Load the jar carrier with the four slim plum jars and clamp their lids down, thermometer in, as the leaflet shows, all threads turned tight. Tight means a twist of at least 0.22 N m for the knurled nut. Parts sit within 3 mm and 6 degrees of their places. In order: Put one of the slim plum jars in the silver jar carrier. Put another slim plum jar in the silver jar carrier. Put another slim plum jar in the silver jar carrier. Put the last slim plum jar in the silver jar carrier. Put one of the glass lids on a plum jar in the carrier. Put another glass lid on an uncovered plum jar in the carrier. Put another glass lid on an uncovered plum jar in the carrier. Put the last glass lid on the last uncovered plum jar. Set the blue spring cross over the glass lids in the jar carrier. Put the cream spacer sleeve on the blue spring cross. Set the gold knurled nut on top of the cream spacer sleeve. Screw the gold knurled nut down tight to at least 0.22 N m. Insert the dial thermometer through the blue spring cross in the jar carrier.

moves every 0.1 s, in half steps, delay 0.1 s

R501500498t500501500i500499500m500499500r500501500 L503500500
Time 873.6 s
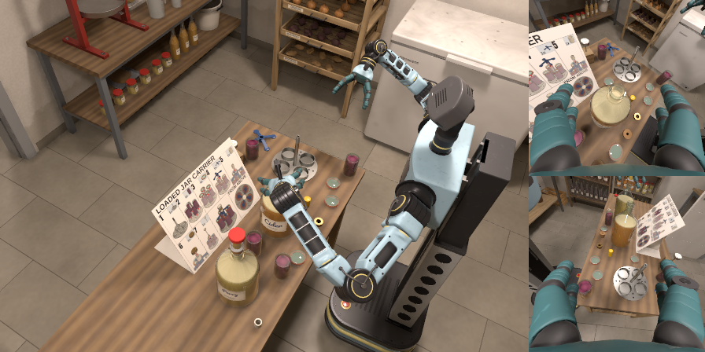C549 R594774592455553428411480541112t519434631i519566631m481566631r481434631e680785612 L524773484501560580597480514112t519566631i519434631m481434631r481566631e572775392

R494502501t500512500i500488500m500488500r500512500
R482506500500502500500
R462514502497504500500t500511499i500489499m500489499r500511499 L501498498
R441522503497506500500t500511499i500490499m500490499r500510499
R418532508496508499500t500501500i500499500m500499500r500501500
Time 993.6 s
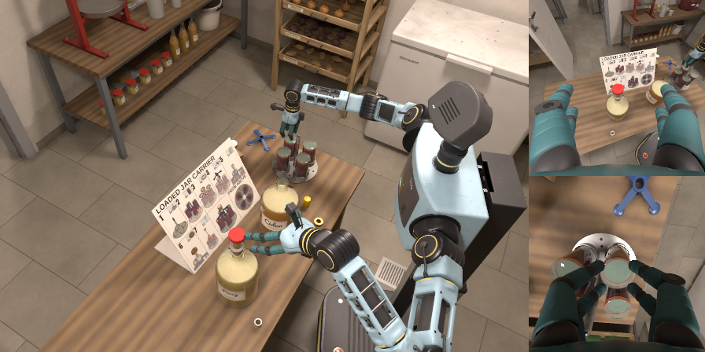C549 R535821591500600500539500592031t518476631i519523631m481523631r481476631e605761564 L510721404445557562575500566112t519566631i519434631m481434631r481566631e585731326

R496504502 B545493499
B550493498
B553492498
B555492498
B556492499
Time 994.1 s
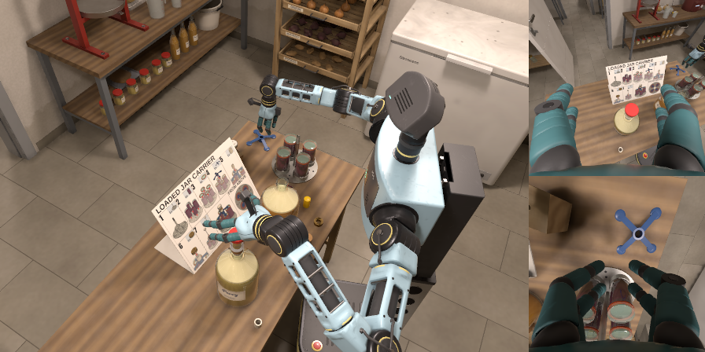C549 R510822600500600500539500592031t518476631i519524631m481524631r481476631e581761572 L483722413446557562575500566112t519566631i519434631m481434631r481566631e559731334

B553492498
B549492498
B544493499
B537495499
B527496499
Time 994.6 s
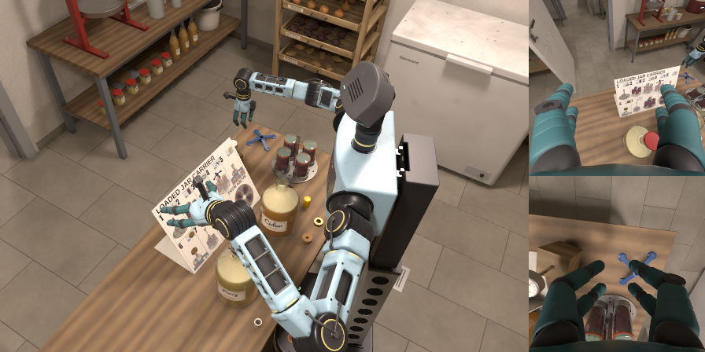C549 R486822608500600500540500592031t518476631i519524631m481524631r481476631e558761580 L458722422446557562576500565112t519566631i519434631m481434631r481566631e535731341

B518497499
hold
hold
hold
hold
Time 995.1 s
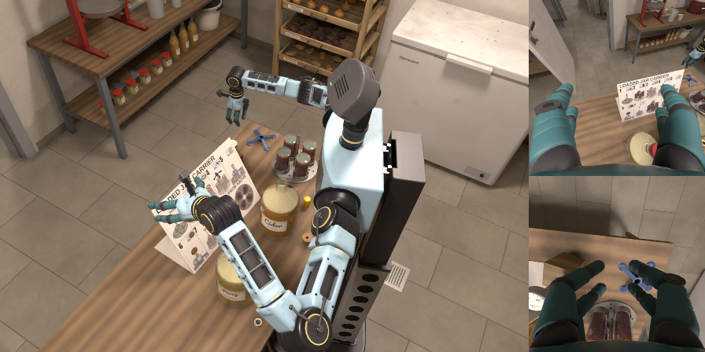C549 R483822609500600500540500592031t518476631i519524631m481524631r481476631e554761581 L455721423446557562576500565112t519566631i519434631m481434631r481566631e531731343

hold
hold
hold
hold
hold
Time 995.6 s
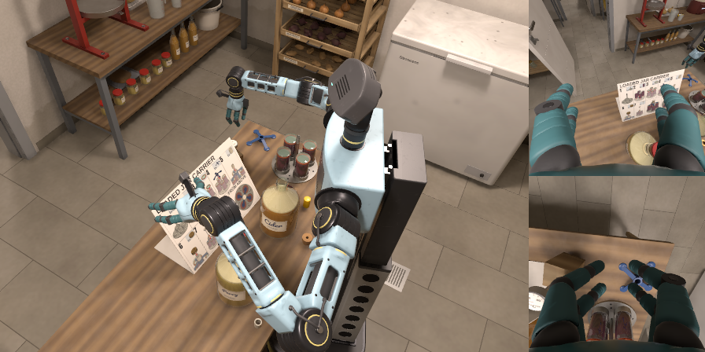C549 R482822609500600500540500592031t518476631i519524631m481524631r481476631e554761581 L454722423447557562576500565112t519566631i519434631m481434631r481566631e531731343

R517504501502490504500
R532514505502480507500
R554526510502462510500
R572534513502446510500
R591544515501430506500
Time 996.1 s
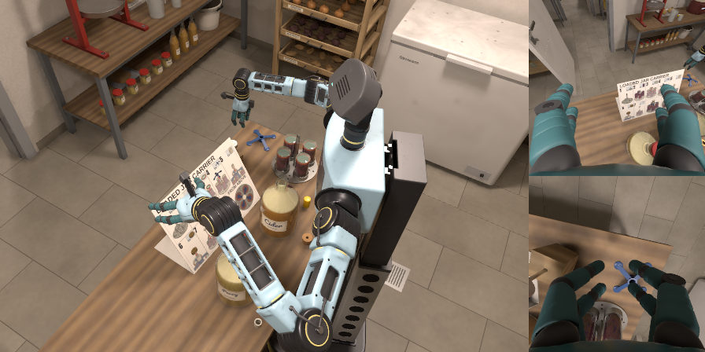C549 R490826611495600501522500598031t518476631i519524631m481524631r481476631e564760584 L454722423447557562576500565112t519566631i519434631m481434631r481566631e531731343

R601550518499420502500
R597548517498422496500
R584542514501430493500
R564530511502448491500
R545520505502466491500
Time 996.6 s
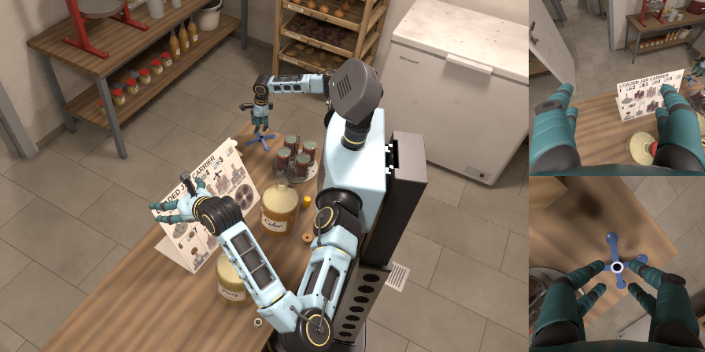C549 R509836614497600500468499595031t518476631i519524631m481524631r481476631e577754587 L455722423446557562576500565112t519566631i519434631m481434631r481566631e530731343

R526512503502482494500
R516506500501490496500
hold
R503500500
hold
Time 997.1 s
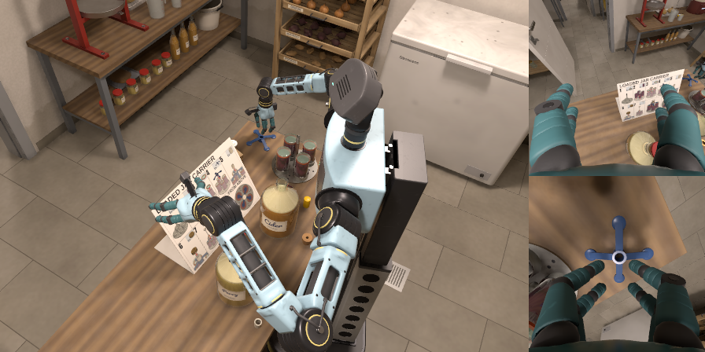C549 R512837614500600500460500592031t518476631i519524631m481524631r481476631e578753588 L455722423446557562576500565112t519566631i519434631m481434631r481566631e530731343

hold
hold
R497512497
R491526498
R488544498
R487554500
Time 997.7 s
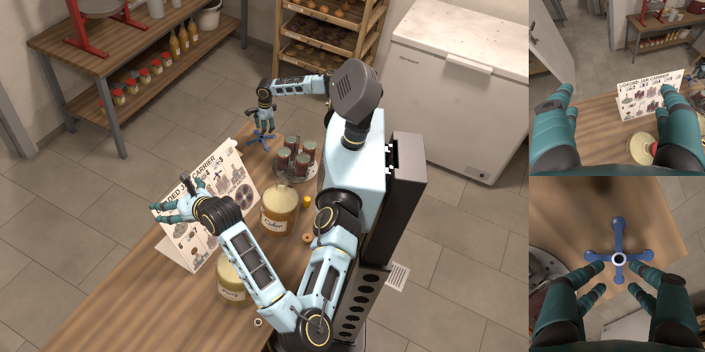C549 R511840614500600500460500592031t518476631i519524631m481524631r481476631e576757586 L455722423446557562576500565112t519566631i519434631m481434631r481566631e530731343

R490556500
R494552498
R497538497
R500526500
R501514498
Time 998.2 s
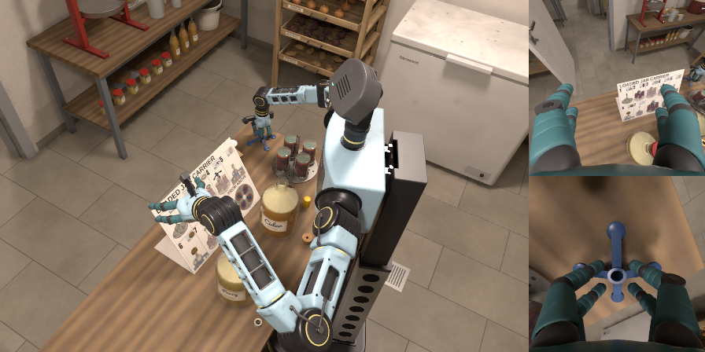C549 R509851614500600500460500592031t518476631i519524631m481524631r481476631e570764582 L455722423446557562576500565112t519566631i519434631m481434631r481566631e530731343

hold
hold
hold
R502498501
Rt500505500i500495500m500495500r500505500
hold
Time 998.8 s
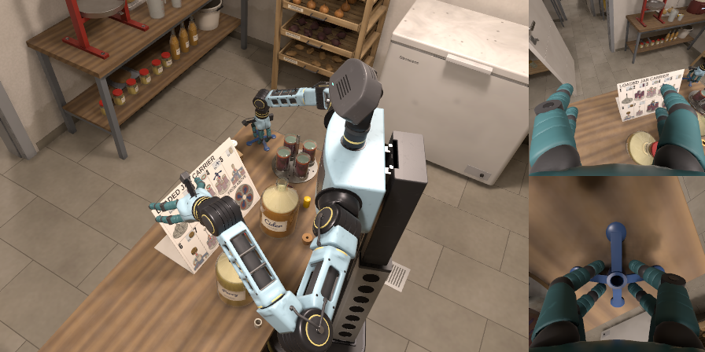C549 R509853615500600500460500592029t518477631i519523631m481523631r481477631e570765582 L455722423446557562576500565112t519566631i519434631m481434631r481566631e530731343

Rt500505500i500495500m500495500r500505500
Rt500505500i500495500m500495500r500505500
Rt500505500i500495500m500495500r500505500
Rt500505500i500495500m500495500r500505500
Rt500505500i500495500m500495500r500505500
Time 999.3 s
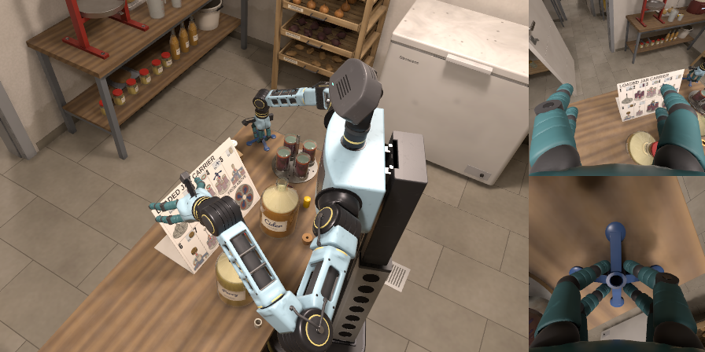C549 R509853615500600500460500592013t518486631i519515631m481515631r481485631e570765582 L455722423446557562576500565112t519566631i519434631m481434631r481566631e530731343

Rt500505500i500495500m500495500r500505500
Rt500501500i500498500m500499500r500501500
Rt500505497i500491496m500492496r500508496
Rt500510495i500484492m500484493r500515493
Rt500513494i500480490m500480491r500519491
Rm500481491
hold
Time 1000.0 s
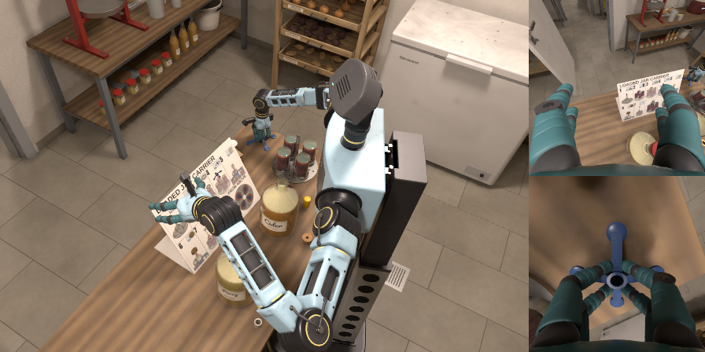C549 R509853615500600500460500592008t518488631i519513631m481512631r481488631e570765582 L455722423446557562576500565112t519566631i519434631m481434631r481566631e530731343

hold
R501484498
R501468498
R496444499
R487426500499498502500
R470406499499494502500
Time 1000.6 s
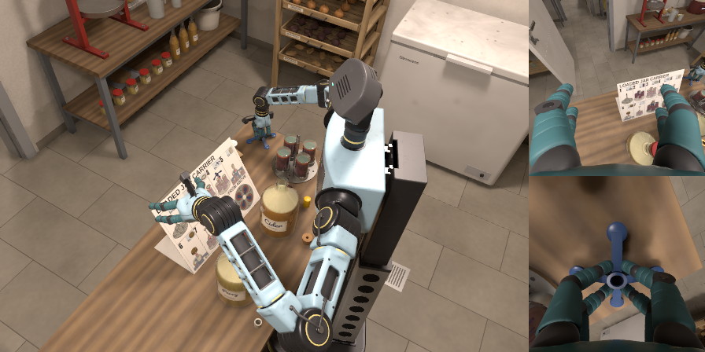C549 R509847615500600500460500592008t518488631i519513631m481512631r481488631e572761584 L455722423446557562576500565112t519566631i519434631m481434631r481566631e530731343

R456390500500488500500
R443376500500478500500
R436368499500470500500
R436366499500466500500
R439368499500466500500
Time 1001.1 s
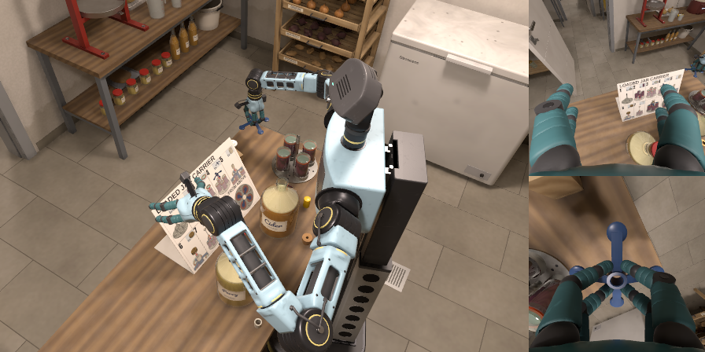C549 R498822615500600500447499585008t518488631i519513631m481512631r481488631e567754587 L455722423446557562576500565112t519566631i519434631m481434631r481566631e530731343

R447380498500470500500
R453396498498476499500
R463418498500484500500
R470438499500490500500
R484464497500494500500
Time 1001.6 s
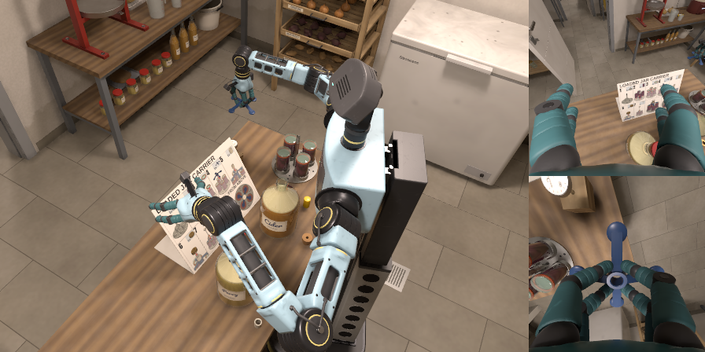C549 R487799615500600500432500574008t518488631i519513631m481512631r481488631e557751587 L455722423446557562576500565112t519566631i519434631m481434631r481566631e530731343

R494482498
hold
hold
hold
B499503497
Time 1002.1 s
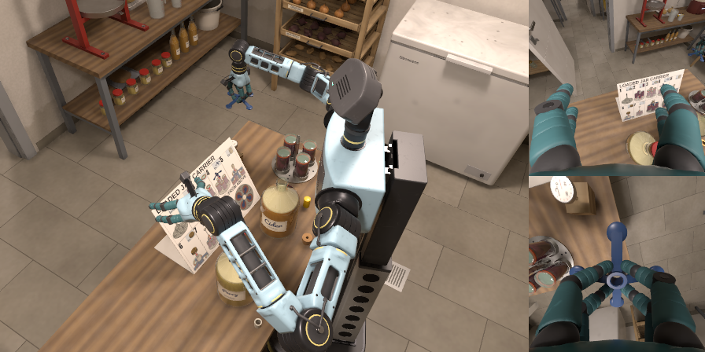C549 R485796615500600500431500572008t518488631i519513631m481512631r481488631e556750587 L455722423446557562576500565112t519566631i519434631m481434631r481566631e531731343

B496512488
B493525476
B489538464
B486548454
B485556446
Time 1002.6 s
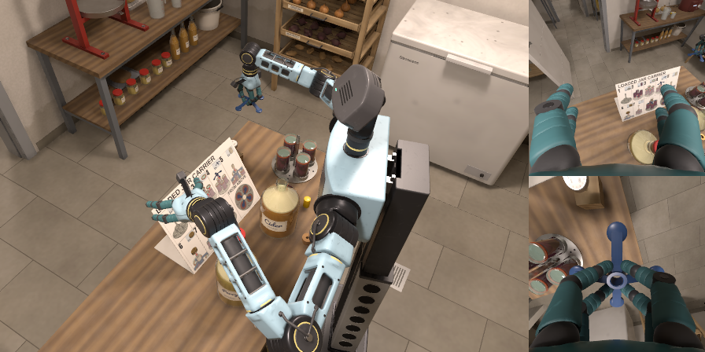C549 R502796609500600500438500579008t518488631i519513631m481512631r481488631e570750573 L453721421453557567582500557112t519566631i519434631m481434631r481566631e521730333

B484561442
B484562441
B484559443
B486553448
B488545456
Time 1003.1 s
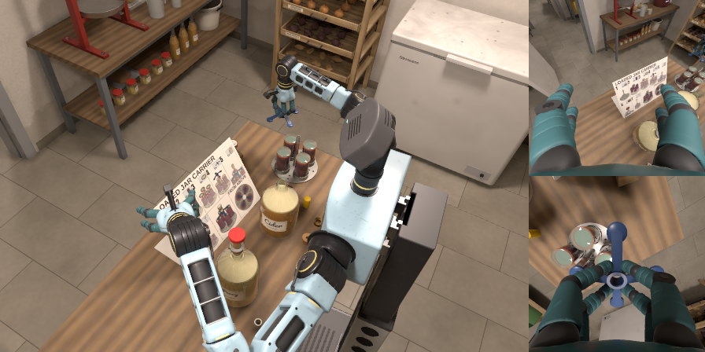C549 R535796589500600500456500590008t518488631i519513631m481512631r481488631e594750541 L448722415468557575592500539112t519566631i519434631m481434631r481566631e496731317

B490535466
B493522479
B497509491
hold
hold
